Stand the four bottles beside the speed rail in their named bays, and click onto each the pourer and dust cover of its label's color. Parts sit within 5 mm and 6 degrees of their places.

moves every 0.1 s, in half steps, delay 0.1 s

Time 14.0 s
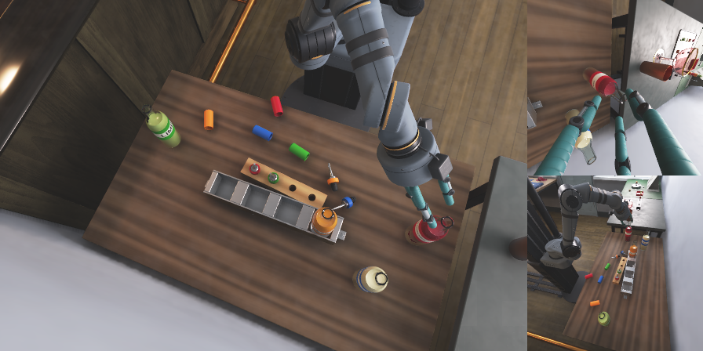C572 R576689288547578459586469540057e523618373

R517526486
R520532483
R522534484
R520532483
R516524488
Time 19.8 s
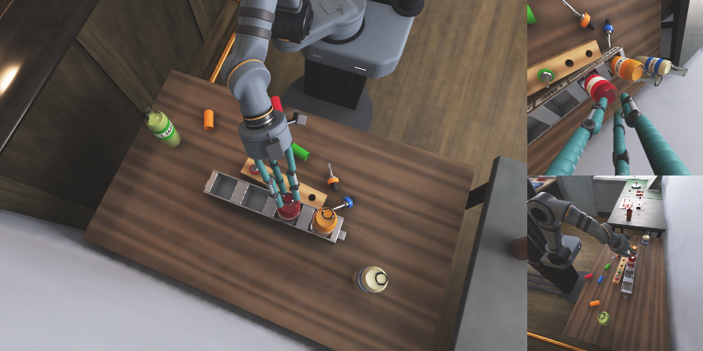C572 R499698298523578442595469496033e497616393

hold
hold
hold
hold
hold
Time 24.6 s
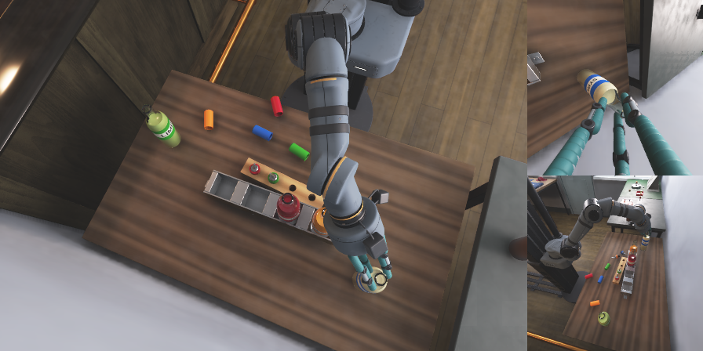C572 R547699254536578449593469518032e516631350

R489480503498502499500
R477470506498504499500
R463464512500506500500
R449460516500506500500
R431458521498508499500
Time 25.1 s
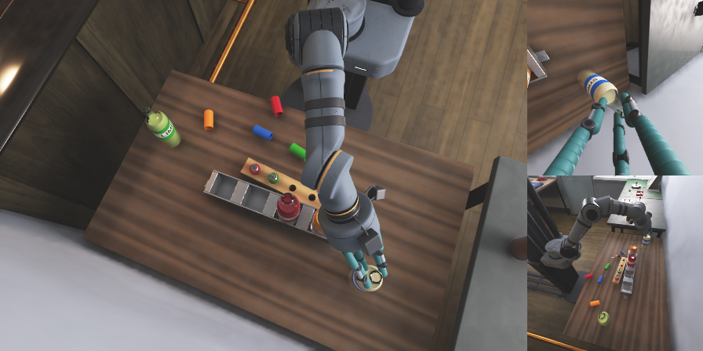C572 R541693256534578448594469515032e514629354

R417458525500510500500
R408460528500512500500
R405462529500512500500
R403462531500514500500
R399462530500514500500
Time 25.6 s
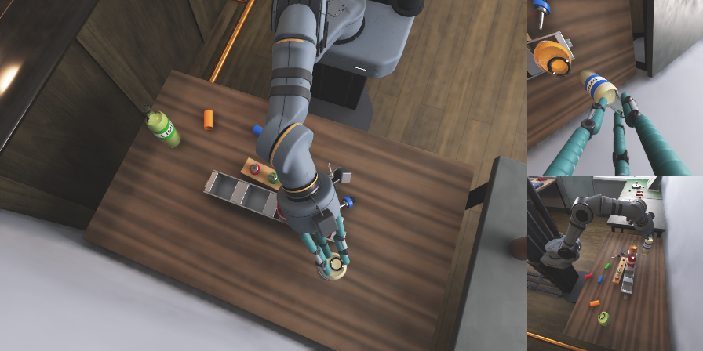C572 R518683263529578445595469505032e504625363

R404466533500514500500
R404472540500514500500
R412478548500512500500
R416484556500512500500
R422494564500514500500
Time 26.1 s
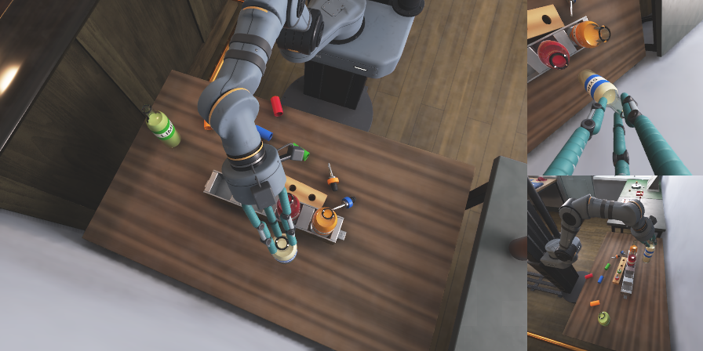C572 R492676273522579442595469494032e495622373

R426500571500514500500
R432506579500512500500
R434510584500512500500
R436512587500512500500
R436512585500512500500
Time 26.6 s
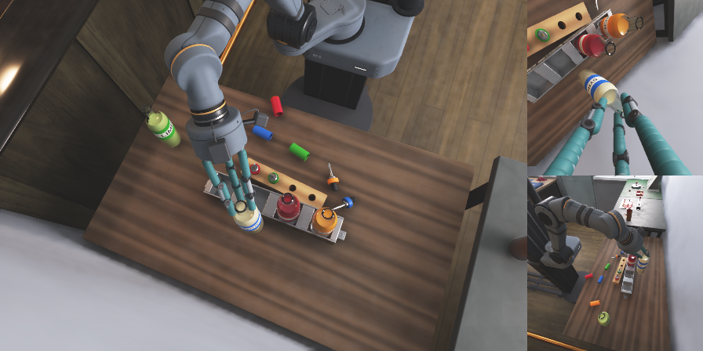C572 R473678294514578439593469482032e491617392

R440512580500512500500
R447510570500512500500
R457508558501510498500
R465506546501506498500
R475504532500504500500
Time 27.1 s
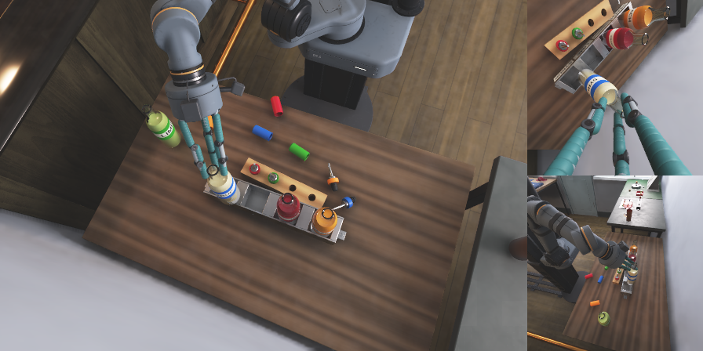C572 R458681312509578438591468473032e489615404

R485502521
hold
R499498504
hold
hold
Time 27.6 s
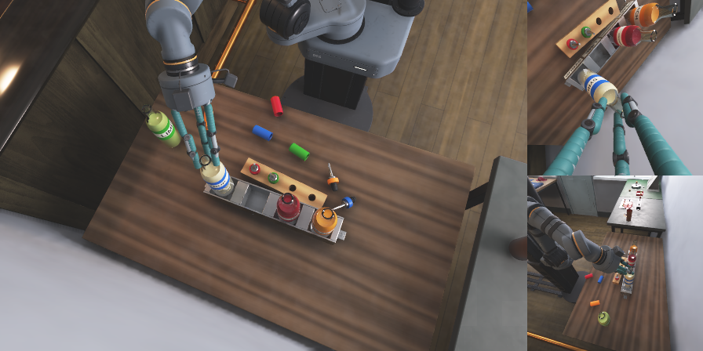C572 R456681316508578438591468472032e489615406

R500498500
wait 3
R500502500500502500500
R498508499502502501500
R500516500502500501500
R500522500
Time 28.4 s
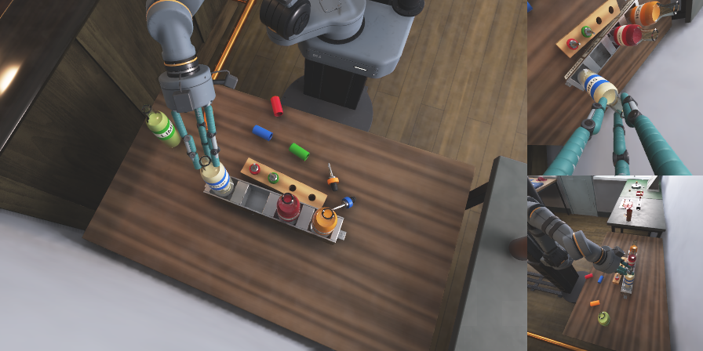C572 R455684316507579439590469471032e489615405

R499528502
R499534502
R500540500
R502542501
R501536502e487506496
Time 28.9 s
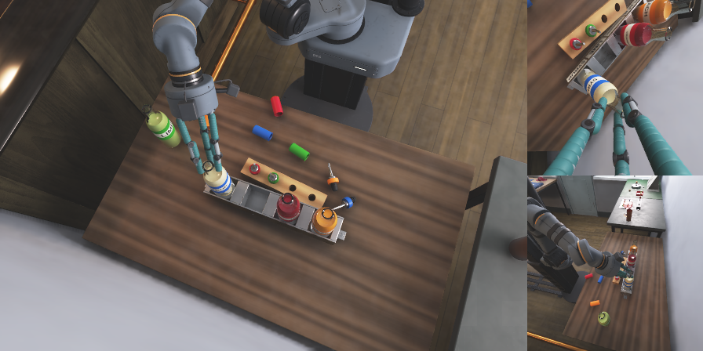C572 R455693316507578438590469471032e487616403

R499528504e488506498
R499518502e490504497
R500510500502500501524e495502496
R502504501
hold
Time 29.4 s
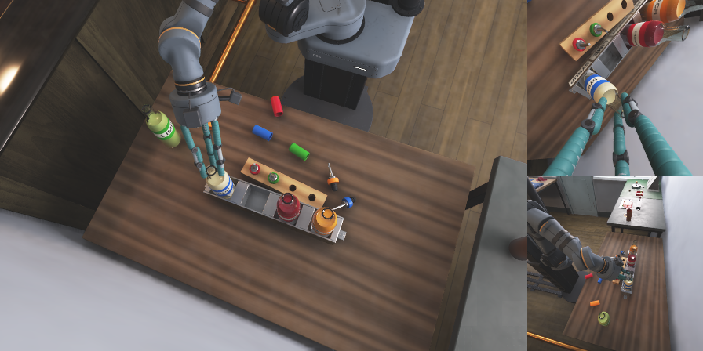C572 R455698316507579439591470471037e485617403

hold
hold
hold
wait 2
R501494504
R500488508
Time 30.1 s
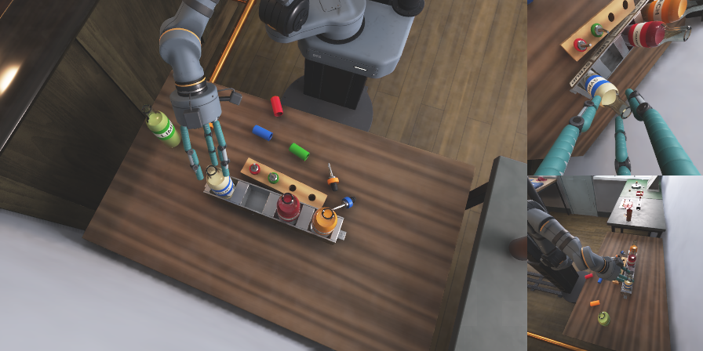C572 R455699316507579439591470471057e485617403

R497478518
R492470527
R483468541501504498500
R473468553501510498500
R460474561500514500500
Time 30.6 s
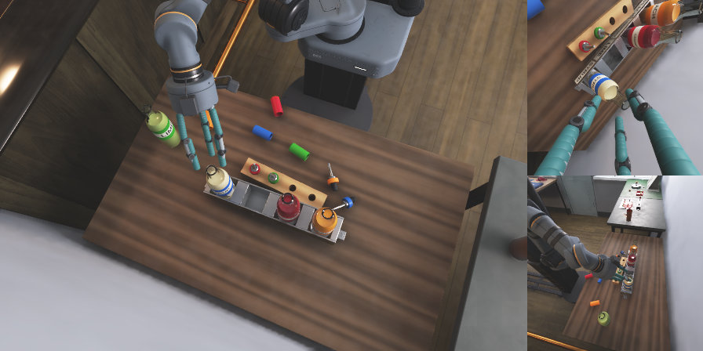C572 R453692323506579439590469468057e488615410

R450480568500518500500
R437490577502522501500
R427498580500526500500
R423502581500528500500
R423504581500528500500
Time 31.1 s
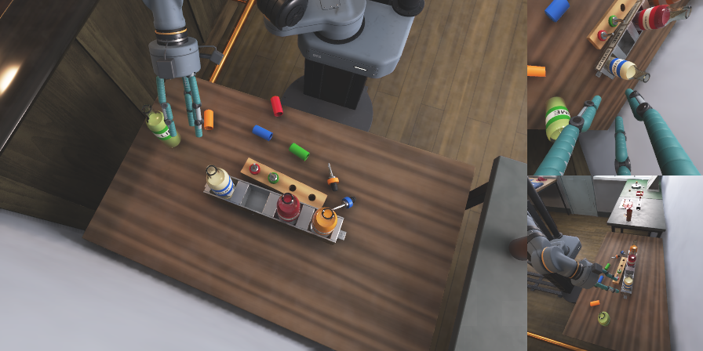C572 R437688343493579439582469451057e489614421

R428504578500528500500
R431502573498526501500
R441502563498522501500
R453502550500518500500
R469500532500512500500
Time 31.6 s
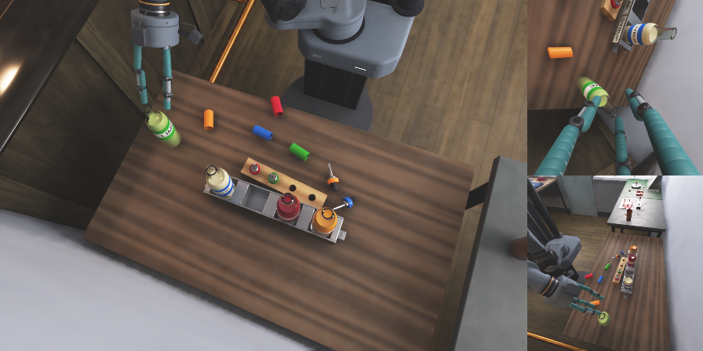C572 R419689362480578440569468435057e486615427

R481500519499508502500
R491500510
hold
hold
hold
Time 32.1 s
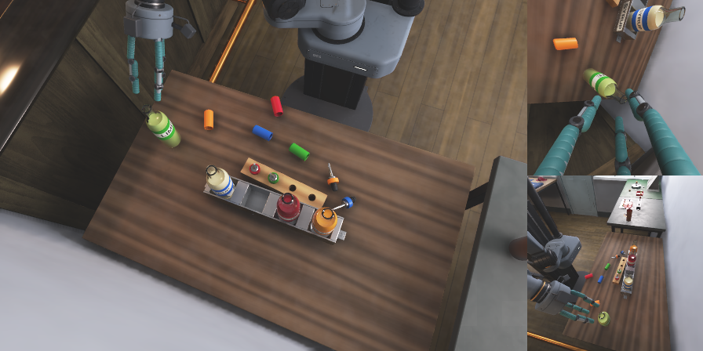C572 R415689366476577441565468431057e486615428

hold
R497506495
R495514488
R493526481
R491534476
R489534474
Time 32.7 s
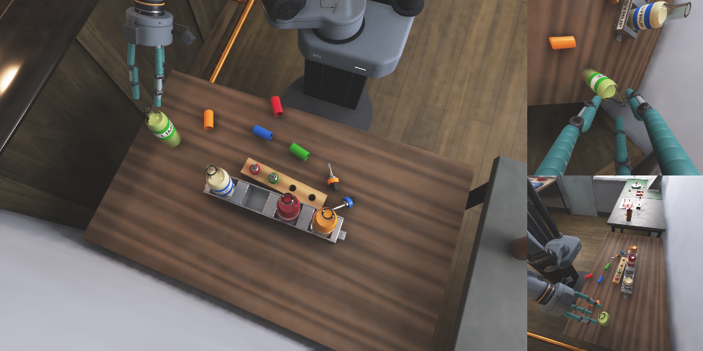C572 R414694363476578441566468431057e483615425

R491530476
R493522483
R497514491500500500460
R499508496500500500460
R499504498500500500460
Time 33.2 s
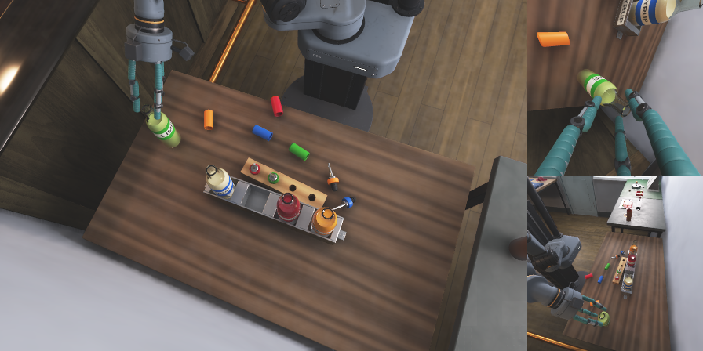C572 R412699358476578442566468431044e479617422

R499502498500500500460
R500500500500500500460
R500500500
hold
hold
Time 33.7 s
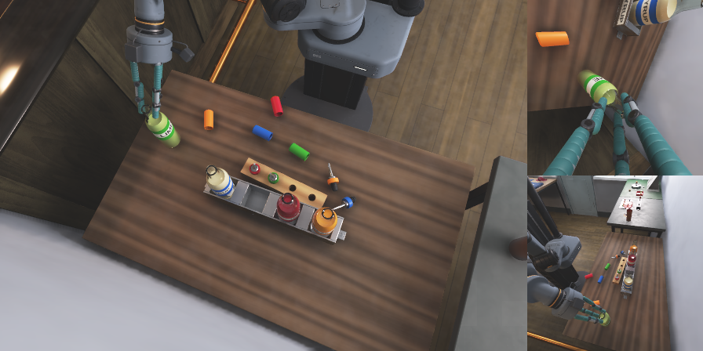C572 R412700358477578442566468431033e478617422

R500494500
R502488501
R507476498500498500500
R517464493
R529450488499494502500
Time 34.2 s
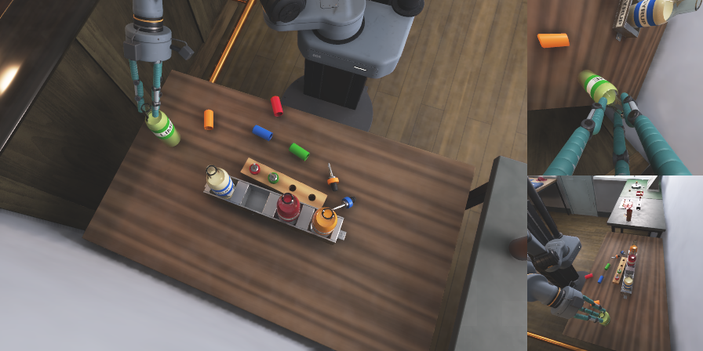C572 R413696358478578442566468432032e481616422

R541442483499490502500
R553436479500488500500
R563432473501486498500
R573430468502482499500
R575430467502482501500
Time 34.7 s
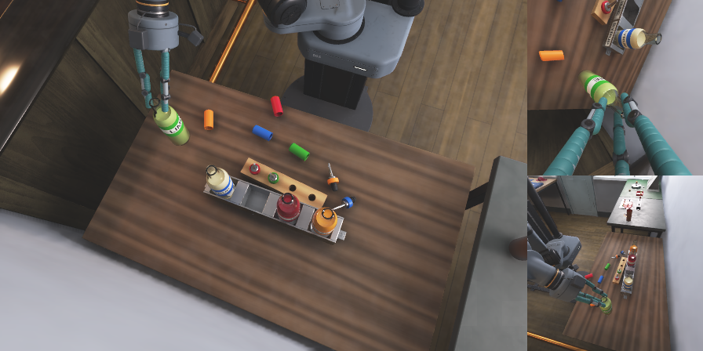C572 R428679351485579441574469440032e492614423

R578430465500482500500
R580430466500482500500
R578430465500480500500
R578428465498480499500
R578430465499482498500
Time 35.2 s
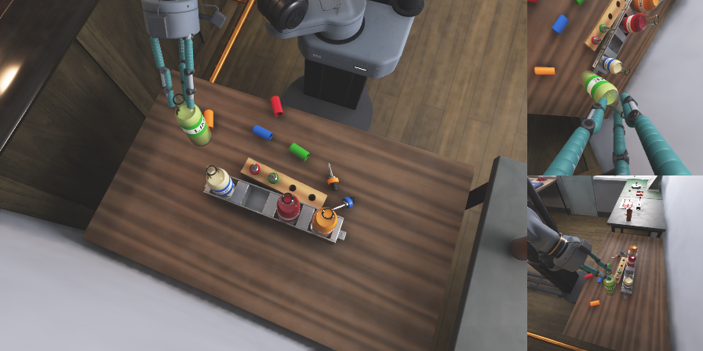C572 R449661343494580440583470452032e499613422

R578432465499482498500
R574444462498480499500
R565462459498480499500
R555486456498480499500
R546508451496480499500
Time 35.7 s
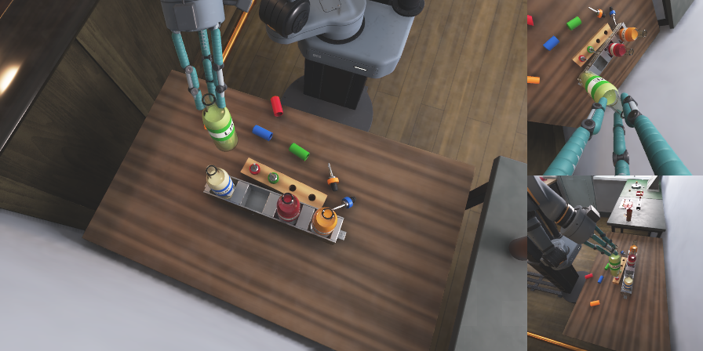C572 R467649332505580441589470467032e499613417

R534536450496482499500
R525558447496482499500
R517576445498482499500
R511582443498482499500
R510580447496484499500
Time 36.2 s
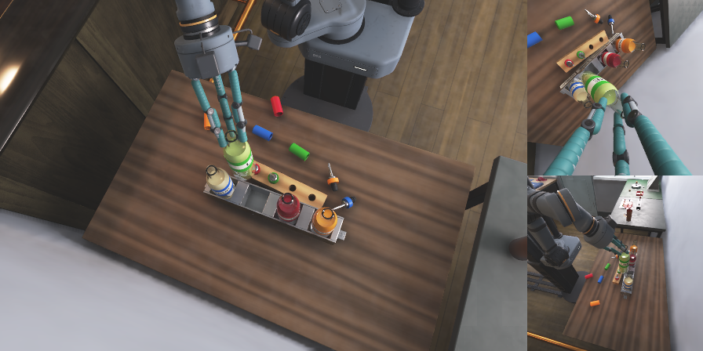C572 R474668316517579441594468485032e496614409

R508572452496486501500
R507560464498488501500
R504546472498490499500
R502530480498494499500
R501518490
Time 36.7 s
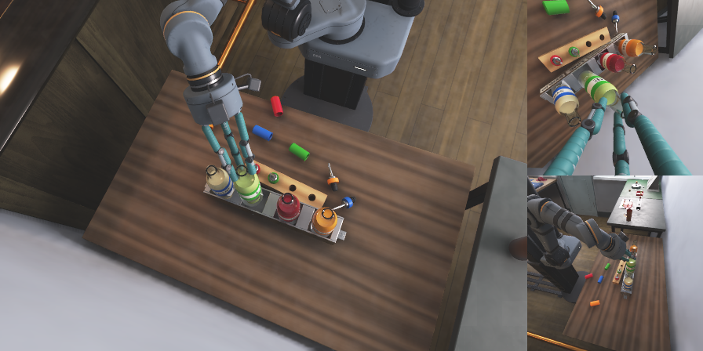C572 R476681307523578441594468494032e491616400

R503506497
hold
R500498500500498500500
hold
hold
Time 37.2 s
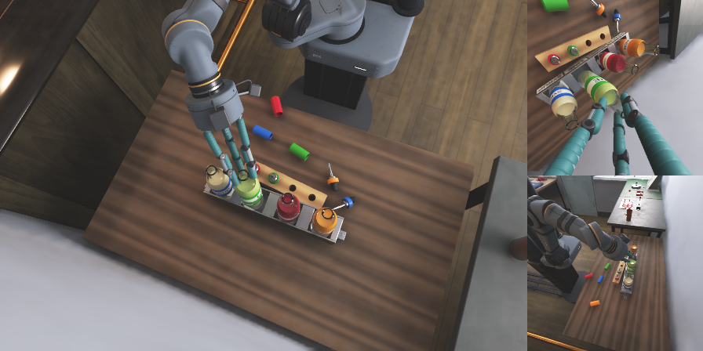C572 R476682307523578442595468495032e491616399

R499496502
hold
hold
hold
R501502502501500498500
R504506501502500499500
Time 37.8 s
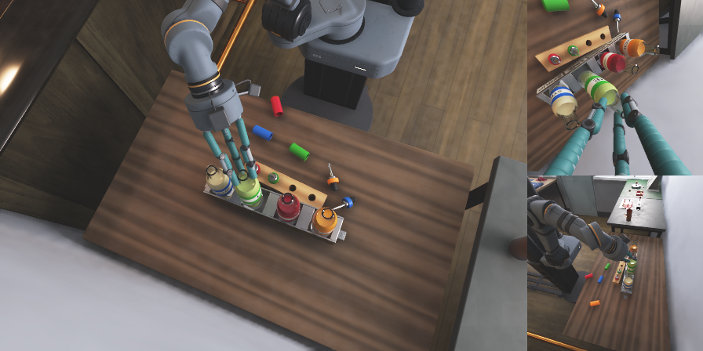C572 R476682307523578442595468495032e491616399

R504512501502500499500
R504520501502500499500
R503528503
R501534502
R500540500
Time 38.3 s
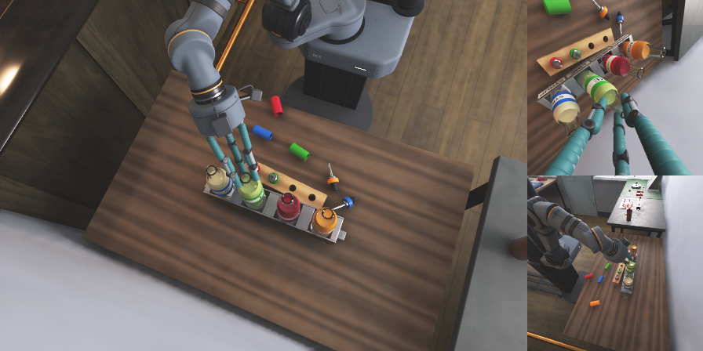C572 R477689307524579443594467494032e490616398

R499542502e487508494
R499538502e489508496
R499528504e491504495
R501516502e495502496
R502510501502500501524
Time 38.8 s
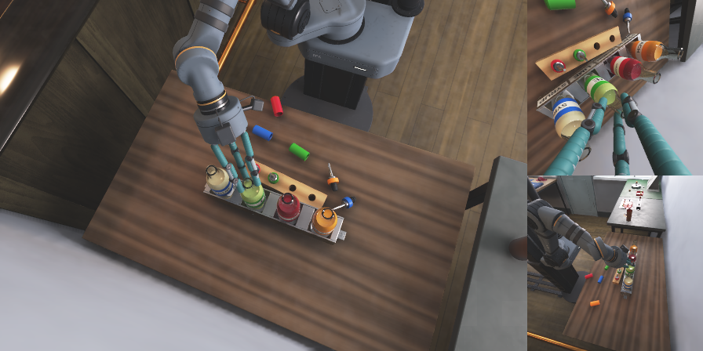C572 R477698307524579443594467494032e488618396

hold
hold
hold
hold
hold
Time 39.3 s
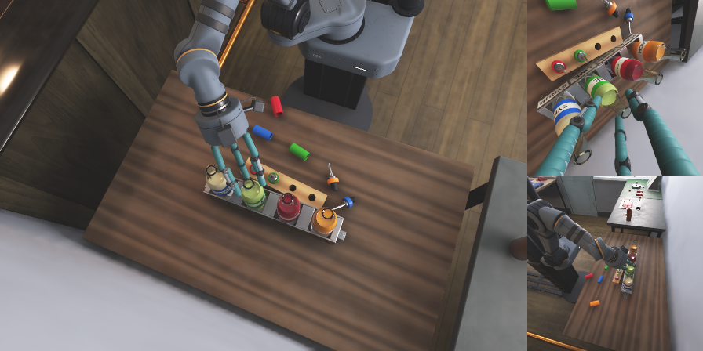C572 R477699307524579444594467494056e488618396

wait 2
R499494504
R497488510
R495476517
R497468522499498502500
R509464519501492509500
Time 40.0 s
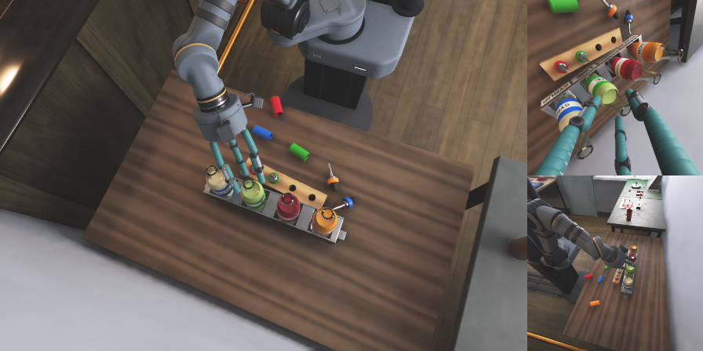C572 R476695310523579444594468494056e489617400

R526466516503488518500
R551476505504480526500
R570484496506474533472
R586494485509468538500
R594502479510466543500
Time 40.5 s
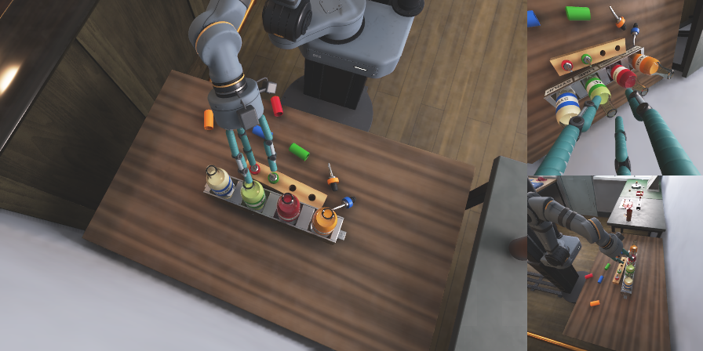C572 R488688312514585450599489510054e500614403

R594514479512464541500
R590524480514462542500
R586536480517462541500
R584548480519460539500
R581560481522460536500
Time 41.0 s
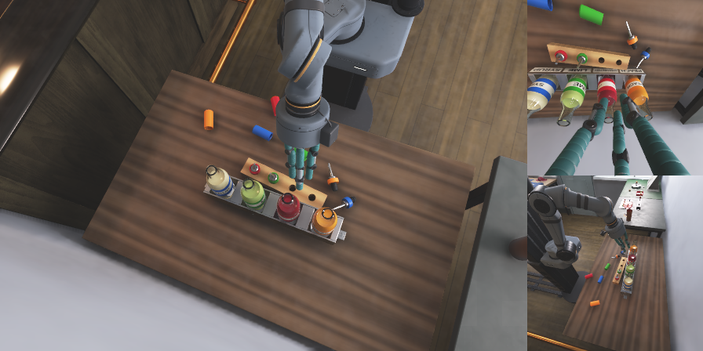C572 R515696306493593464584525547028e514614389

R578566484523460534500
R576566484523460534500
R572564484524462532500
R563554486521468525500
R550544488517474520500
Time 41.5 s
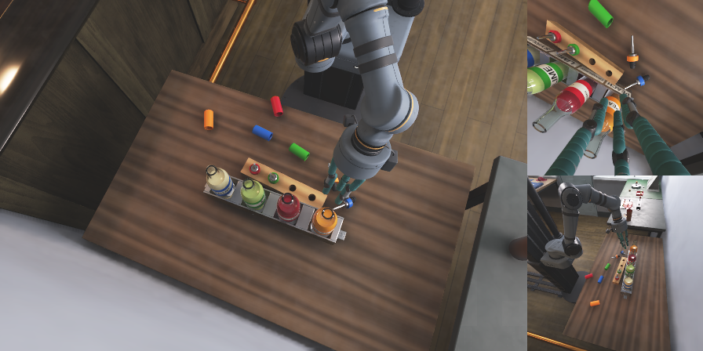C572 R533711302476595478556532576028e532620367

R533530494510480514500
R520518496506488508500
R509508499503494503500
hold
hold
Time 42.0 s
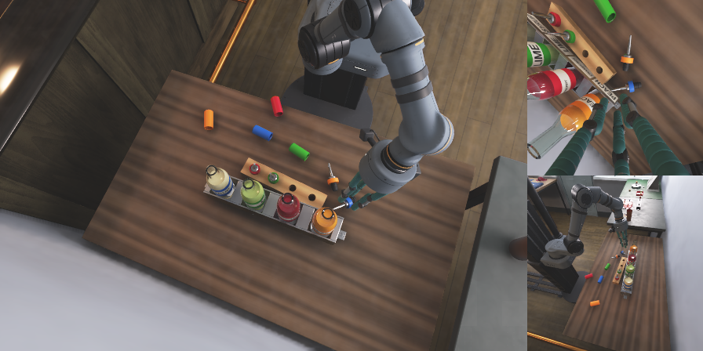C572 R540717300469593482542530585028e539623361

hold
hold
R497510503
R492520506
R485534508502498501500
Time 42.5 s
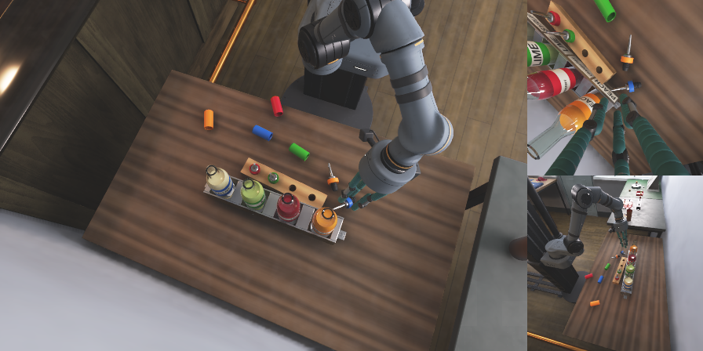C572 R539719301469593482543530585028e538623361

R484542505
R485544502
R486538498
R487534494
R487534494
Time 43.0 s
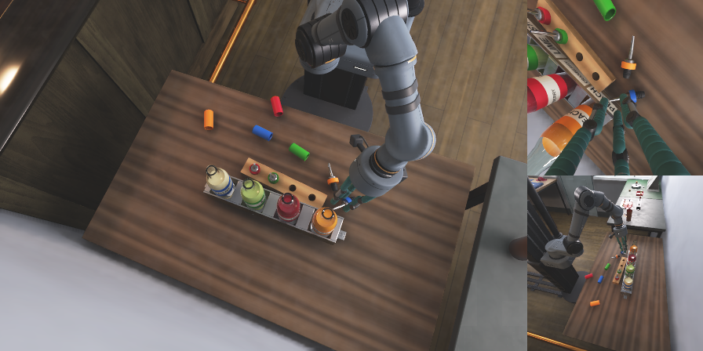C572 R535729301469594483542530586028e538626357

R489534495
R491530495
R493522496
R495514496500498500495
R501508498
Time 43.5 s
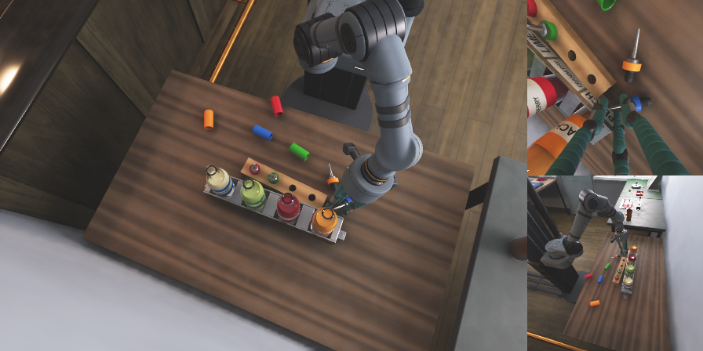C572 R533737300469594483542530586028e538629353

R504504499500500500491
R506502502
R506504502
hold
R502502501500500500482
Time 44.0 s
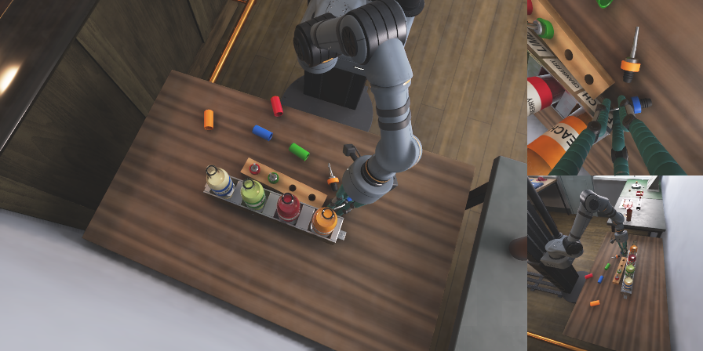C572 R534738300469594483541530586019e539629353

R502498501
hold
hold
hold
hold
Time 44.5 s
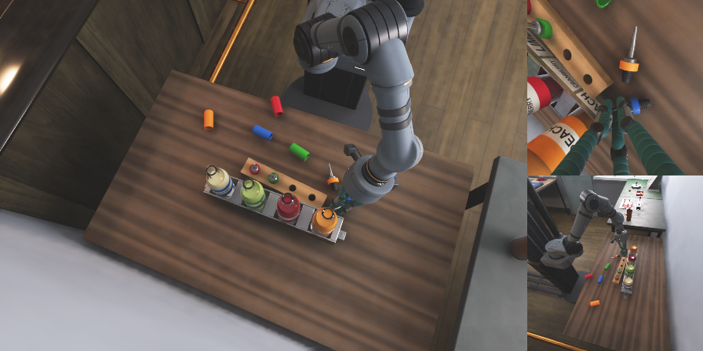C572 R534738300469594483541530586012e539629353

R500494500
R500484500
R499472502
R495460503499500502500
R486442506498502508500
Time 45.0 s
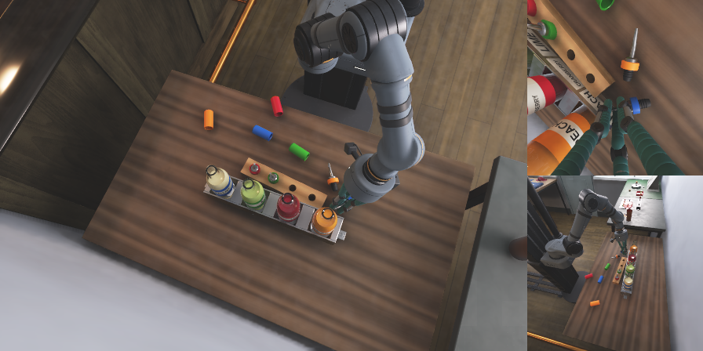C572 R534734300469594482541530586012e538627356

R475428513495506515500
R463418520493508523500
R450412526493508529500
R438406531491510535500
R433404536490512541500
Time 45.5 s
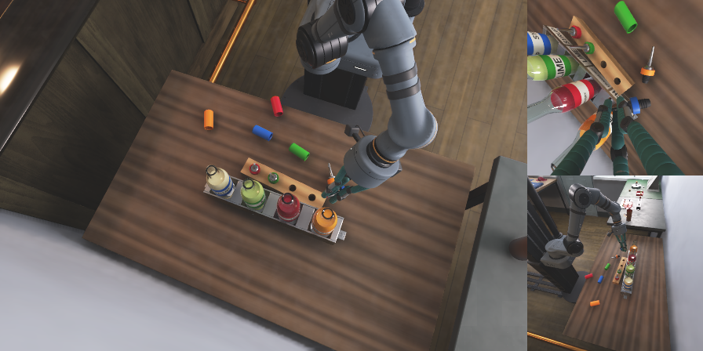C572 R524713305453586479539542582012e536620368

R430402537489514543500
R431402535487514542500
R427406534487512542500
R422412530487512542500
R414428522487512542500
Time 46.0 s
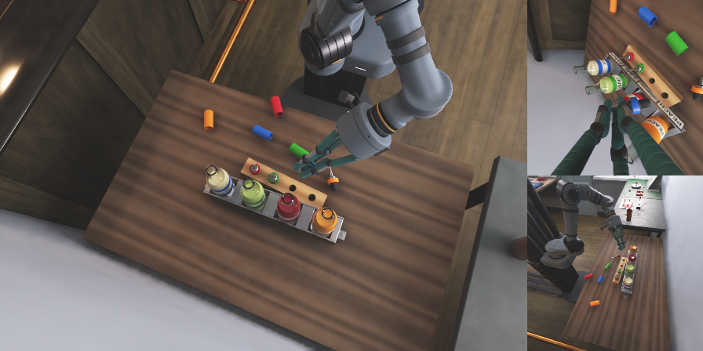C572 R505687314424561477529563572012e534616377

R406444513487510542500
R394462503485510541500
R386478496485508541500
R383490491486506540500
R388494489486506538500
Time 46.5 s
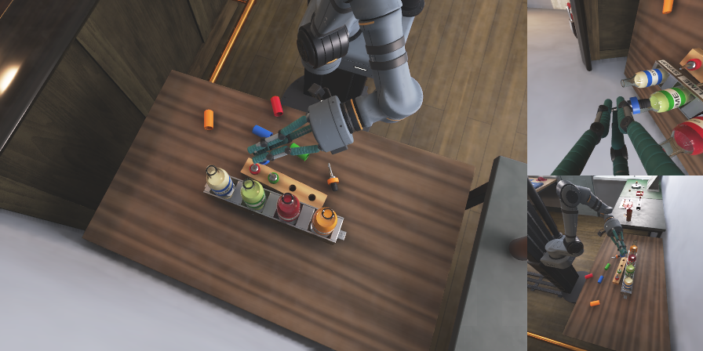C572 R478676316406526479509579561012e530618371

R404496491488504532500
R423498491490502526500
R445500494493502517500
R468500496497502510500
R485500500498500506500
